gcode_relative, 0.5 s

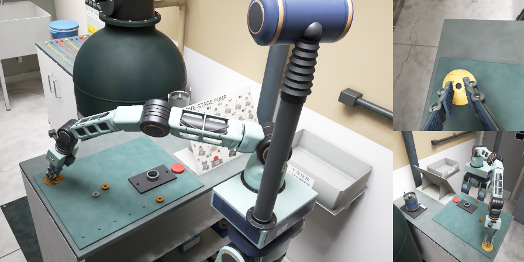R 664 478 39, 43 18 -89, 38 -93 -1, 23. Base. Camera -459 779 974, 61 -57 -55, -64 -76 8

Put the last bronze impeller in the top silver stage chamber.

G91 G1 X7.1 Y-63.3 Z63.8 A-0.1 B-0.1 C-2.0 S13.1
